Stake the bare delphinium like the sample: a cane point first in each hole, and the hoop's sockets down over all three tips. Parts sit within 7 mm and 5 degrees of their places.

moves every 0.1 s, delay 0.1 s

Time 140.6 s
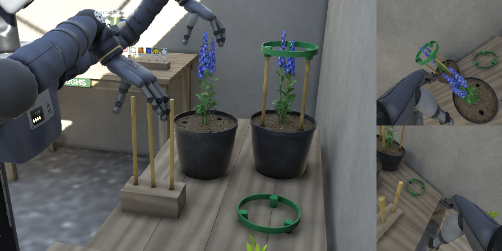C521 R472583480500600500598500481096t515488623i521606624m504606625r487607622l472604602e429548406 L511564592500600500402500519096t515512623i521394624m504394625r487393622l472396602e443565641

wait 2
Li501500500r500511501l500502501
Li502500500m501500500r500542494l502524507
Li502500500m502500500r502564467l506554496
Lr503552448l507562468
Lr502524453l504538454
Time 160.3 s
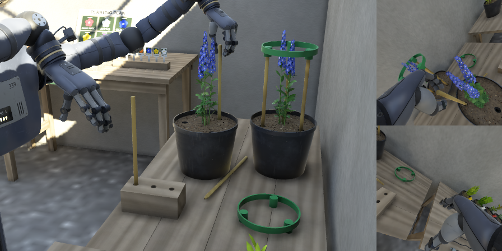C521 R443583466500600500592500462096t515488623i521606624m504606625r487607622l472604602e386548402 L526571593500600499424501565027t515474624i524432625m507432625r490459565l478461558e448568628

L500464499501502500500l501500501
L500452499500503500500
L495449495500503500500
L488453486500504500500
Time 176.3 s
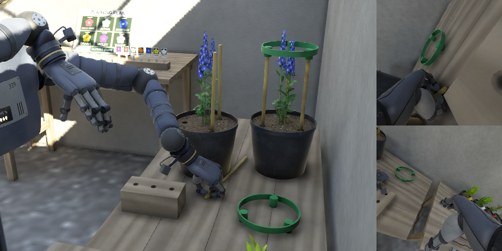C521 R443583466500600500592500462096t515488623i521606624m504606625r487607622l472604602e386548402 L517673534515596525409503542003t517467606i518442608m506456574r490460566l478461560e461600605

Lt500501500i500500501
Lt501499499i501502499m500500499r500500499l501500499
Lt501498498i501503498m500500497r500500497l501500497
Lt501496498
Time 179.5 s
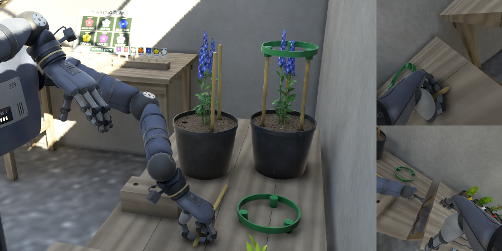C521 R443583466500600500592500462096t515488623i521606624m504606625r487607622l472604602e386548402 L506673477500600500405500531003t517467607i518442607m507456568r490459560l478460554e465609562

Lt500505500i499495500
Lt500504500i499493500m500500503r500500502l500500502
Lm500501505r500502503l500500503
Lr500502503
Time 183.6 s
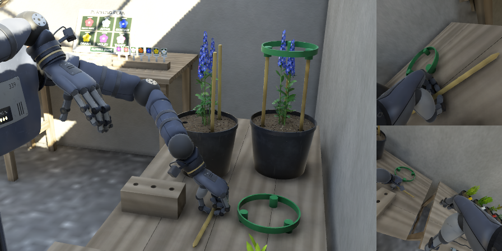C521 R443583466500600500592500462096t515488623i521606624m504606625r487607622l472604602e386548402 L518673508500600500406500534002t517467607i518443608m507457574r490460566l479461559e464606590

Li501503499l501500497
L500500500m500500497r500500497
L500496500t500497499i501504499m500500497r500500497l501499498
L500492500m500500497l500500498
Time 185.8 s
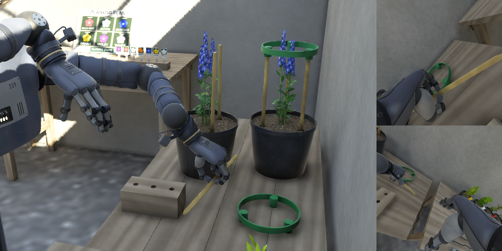C521 R443583466500600500592500462096t515488623i521606624m504606625r487607622l472604602e386548402 L518645509516599503412513546001t517466607i519443608m507456564r490458557l478459552e466594597

L498460502504513486500
L496461504503513486500
L494462507503512486500
L492464509504512486500e492484521
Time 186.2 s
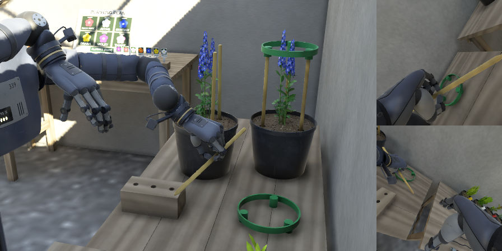C521 R443583466500600500592500462096t515488623i521606624m504606625r487607622l472604602e386548402 L518626510539592503429529564001t517466607i519443608m507456564r490458557l478459552e464586605

L489466510506510486500
L487468512508508485500
L485469514509507485500
L484470516509507485500
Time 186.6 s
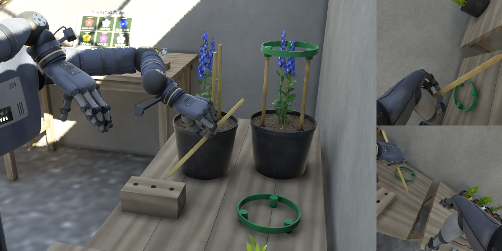C521 R443583466500600500592500462096t515488623i521606624m504606625r487607622l472604602e386548402 L514612514557582503444535575001t517466607i519443608m507456564r490458557l478459552e461582611

L482471518508507485500
L481473520508507485500
L481474522509507485500
L481475525509508485500
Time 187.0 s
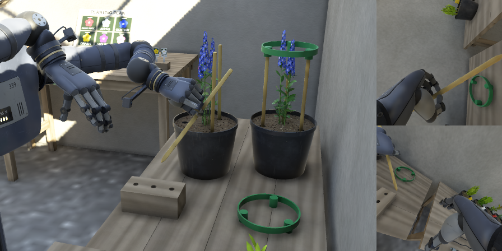C521 R443583466500600500592500462096t515488623i521606624m504606625r487607622l472604602e386548402 L507599522575566506461536585001t517466607i519443608m507456564r490458557l478459552e455578620

L482477528508508485500
L484478532508508485500
L486479538508509485500
L487481544507510486500
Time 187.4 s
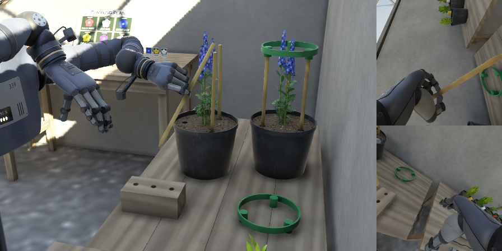C521 R443583466500600500592500462096t515488623i521606624m504606625r487607622l472604602e386548402 L500588534588547503480532593001t517466607i519443608m507456564r490458557l478459552e442577634

L488483549507510486500
L490485551506510486500
L492488545505509489500e433502520
L494491538505507491500
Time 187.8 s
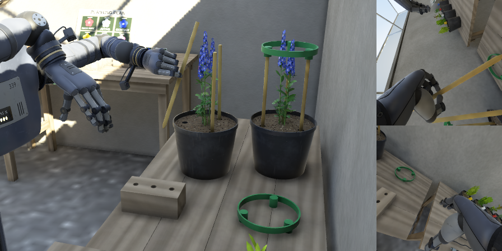C521 R443583466500600500592500462096t515488623i521606624m504606625r487607622l472604602e386548402 L495579557597525492502523597001t517466607i519443608m507456564r490458557l478459552e406578653

L496492534504506491500
L497492534504506490500
L496491534505507489500
L496494532505508490500
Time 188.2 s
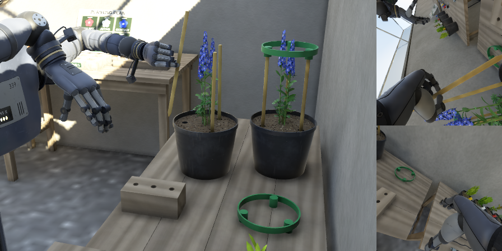C521 R443583466500600500592500461096t515488623i521606624m504606625r487607622l472604602e386548402 L493575571598512484514516598001t517466607i519443608m507456564r490458557l478459552e387564653

L500502527504507492500
L506510521503505494500t502496498
L510518514502503496500
L512522508501503497500
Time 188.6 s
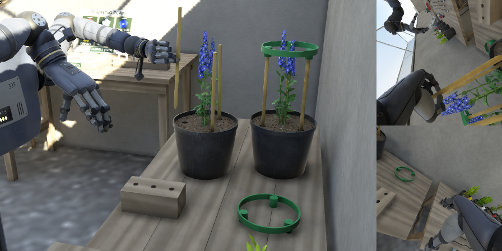C521 R443583466500600500592500462096t515488623i521606624m504606625r487607622l472604602e386548402 L494576582597502476524508597001t518466606i519443608m507456564r490458557l478459552e385560652

L512521505501502497500
L510518503501501498500
L505510501
L501503500501500500500
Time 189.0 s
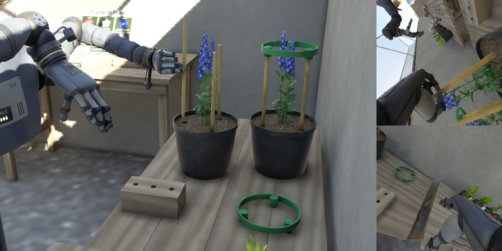C521 R443583466500600500592500462096t515488623i521606624m504606625r487607622l472604602e386548402 L499585584596499473527506596001t519466606i519443608m507456564r490458557l478459552e390564653

hold
hold
hold
L500502500503500499500
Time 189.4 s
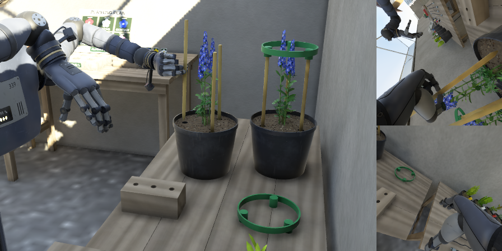C521 R443583466500600500592500461096t515488623i521606624m504606625r487607622l472604602e386548402 L499585584596499473527505596001t519466606i519443608m507456564r490458557l478459552e390563653

L499504499506500498500
L499506499505500498500
L499508499
L500509500
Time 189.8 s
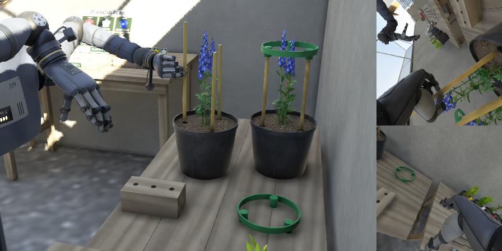C521 R443583466500600500592500462096t515488623i521606624m504606625r487607622l472604602e386548402 L498587584596499473527499596001t519466606i519443608m507456564r490458557l478459552e390563653

L500510500
L500511500
L500510500
L500505500
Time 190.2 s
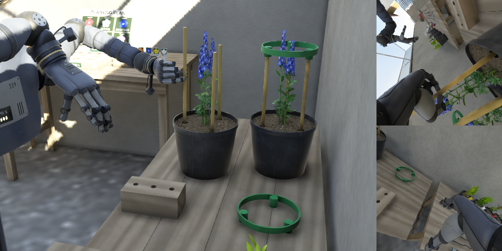C521 R443583466500600500592500462096t515488623i521606624m504606625r487607622l472604602e386548402 L498591584596498473527499596001t519466606i519443608m507456564r490458557l478459552e391565653

hold
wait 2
Lt499497498
L499500500
hold
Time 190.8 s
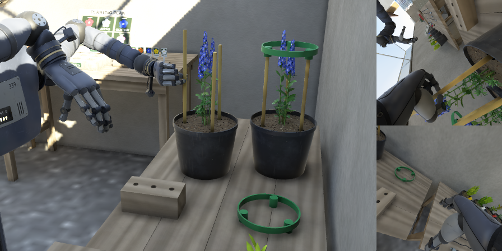C521 R443583466500600500592500462096t515488623i521606624m504606625r487607622l472604602e386548402 L498592584596498473527499596001t518466606i519443608m507456564r490458557l478459552e392565653

hold
L500500500
hold
L500501500
L500507500
L500513500
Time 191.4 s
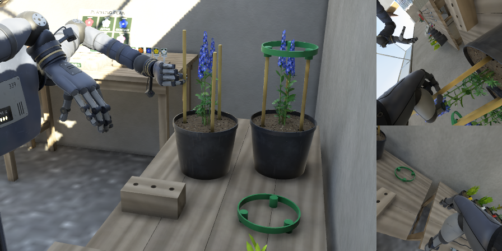C521 R443583466500600500592500462096t515488623i521606624m504606625r487607622l472604602e386548402 L498594584596498473527499596001t518466606i519443608m507456564r490458557l478459552e392566653

L500517500
L500517499
L500517499
L500517500501500500500
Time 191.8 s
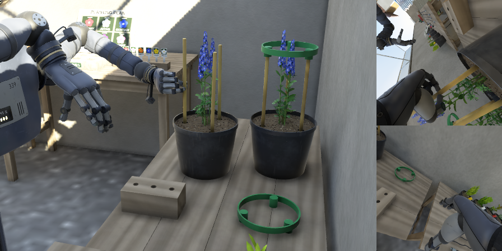C521 R443583466500600500592500462096t515488623i521606624m504606625r487607622l472604602e386548402 L498601583596498473527499596001t518466606i519443608m507456564r490458557l478459552e394568654

L500516500
L501513500t500498499
L500507500t500499500i500501500
L500503500t500501500i500499500
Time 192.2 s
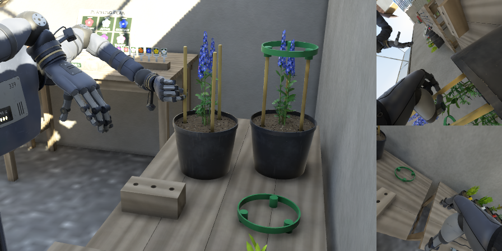C521 R443583466500600500592500462096t515488623i521606624m504606625r487607622l472604602e386548402 L499606583596498473527498596001t518466606i519444608m507456564r490458557l478459552e396570654

Lt500503501i500498500
Lt501504500i500496500
Lt500505500i499495500
Lt500508501i499489500m500501504r500501504l500500502
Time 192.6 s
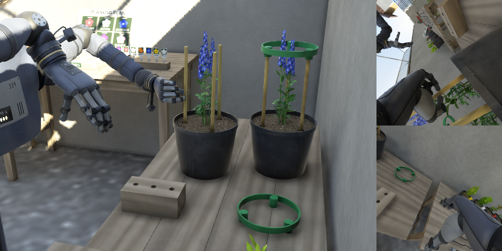C521 R443583466500600500592500462096t515488623i521606624m504606625r487607622l472604602e386548402 L499607584596499473527498596006t518469606i519440608m507456564r490458557l478459552e396570654

Lt499506501i498491500m500500506l500500503
Lt499504500m500500506l500501503
Lm500500506r500500502l501503504
Lr500500502l501502504
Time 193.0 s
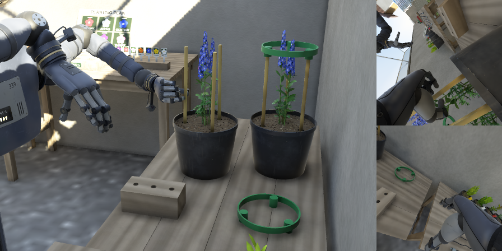C521 R443583466500600500592500462096t515488623i521606624m504606625r487607622l472604602e386548402 L499607584596498473527498596017t517476607i517431608m507456570r490459561l478459555e396570654

hold
Lr500500502
Lr500500502l500500502
Lm499500501
L498500500
L487499503r500501501
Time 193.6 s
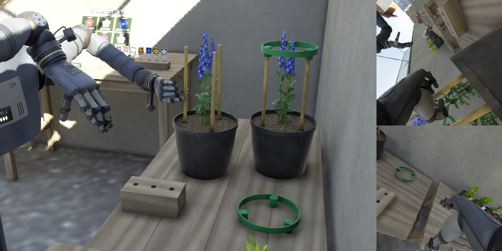C521 R443583466500600500592500462096t515488623i521606624m504606625r487607622l472604602e386548402 L499607583596499473527498596018t517476606i517431608m506457574r490459564l479461559e396570654

L477499505
L475497501500501504500
L479494493499501509500
L484492484498502514500r500500501
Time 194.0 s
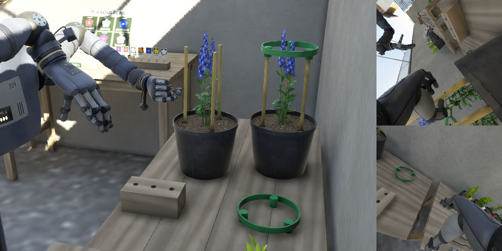C521 R443583466500600500592500462096t515488623i521606624m504606625r487607622l472604602e386548402 L490606584596502472528500596018t517476606i517431608m506457574r490459565l479461560e388565653

L487490478498503517500
L489490474498503519500
L492490473498502519500
L498492472498500517500
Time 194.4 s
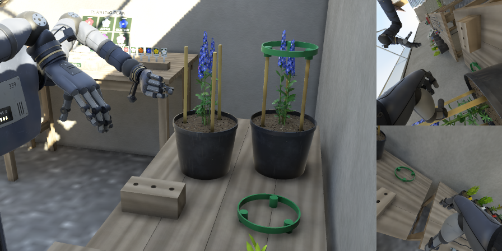C521 R443583466500600500592500461096t515488623i521606624m504606625r487607622l472604602e386548402 L485603576592523469530508595018t517476606i517431608m506457574r490459566l479461560e388557652

L504494472497497516500
L510497473495492514500
L515500474494487512500
L518501473495486511500
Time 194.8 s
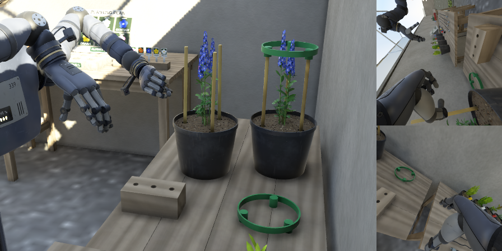C521 R443583466500600500592500461096t515488623i521606624m504606625r487607622l472604602e386548402 L487602563586545474518520596018t517476606i517431608m506457574r490459566l479461560e399560652

L521502471496486511500
L524502469495485511500
L526501468495485510500
L526501469495485510500
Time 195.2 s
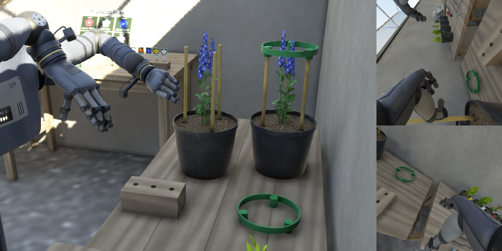C521 R443583466500600500592500462096t515488623i521606624m504606625r487607622l472604602e386548402 L496603551581558488493529596018t517476606i517430608m506457574r490459566l479461560e421577648

L525501469495485511500
L525502470495485511500e552516466
L526502470495485511500
L526503470495485511500
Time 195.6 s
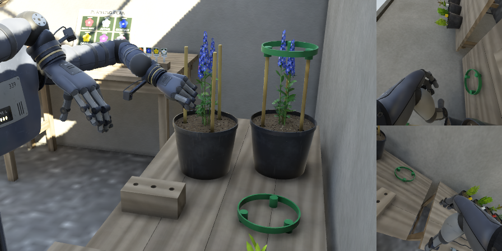C521 R443583466500600500592500461096t515488623i521606624m504606625r487607622l472604602e386548402 L505604539573568499471532590018t517476606i517430608m506457574r490459566l479461560e438582638

L525502469496485510500
L524502470496486510500
L523502473496487510500
L518501480497490507500
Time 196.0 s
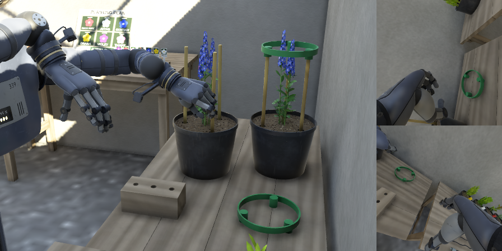C521 R443583466500600500592500461096t515488623i521606624m504606625r487607622l472604602e386548403 L515606527559580509447531579018t517476606i517430608m506457574r490459566l479461560e456586619

L511501487498493504500
L505500494
L501500498499499500500
hold
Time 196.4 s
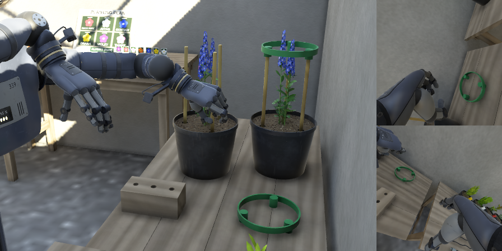C521 R443583466500600500592500462096t515488623i521606624m504606625r487607622l472604602e386548403 L520606520552585512436529571018t517476606i517430608m506457574r490459566l479461560e462587609

hold
hold
Lt501502504i500496506m500500504
Lt501511513i500485514m499495522
Lt502524517i503473516m499472543
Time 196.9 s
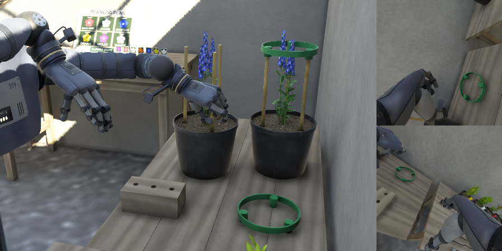C521 R443583466500600500592500462096t515488623i521606624m504606625r487607622l472604602e386548402 L520606520552585512436529571018t517476607i517430609m506457575r490459566l479461560e462588609

Lt501530513i505472510m501448544
Lt500525504i503483503m501448528
Lt497514499i504492499m501465509
Li503497499m501482500
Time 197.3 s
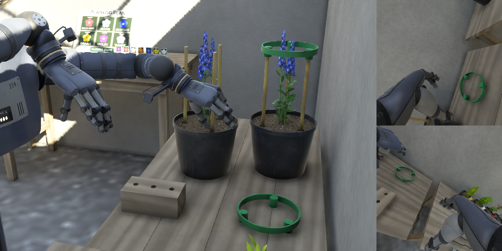C521 R443583466500600500592500462096t515488623i521606624m504606625r487607622l472604602e386548402 L520607520552585512436529571087t519506625i521397625m506412625r490459566l479461560e462588609

Lt497502499
L500500500500500501500t499493501i501502500m500503499
L503505497498497502500t499484501i501510500m500512500
L506511494496493504500t500484501m500513500
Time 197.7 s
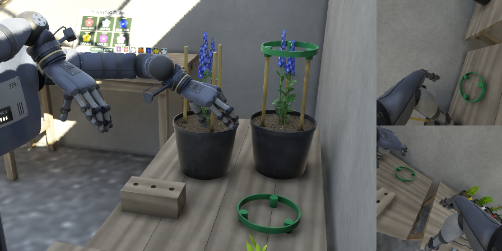C521 R443583466500600500592500461096t515488623i521606624m504606625r487607622l472604602e386548402 L521607520551585512435529571094t515508624i523400626m507398625r490459566l479461560e462588608

L510520490495489506500t500487500m500513500e508505481
L513525487494485507500t500487500i500508499m500512500
L513528486493484507500t500487500i500511500m500512500
L512529486493484507500t500493500i500512500m500512500
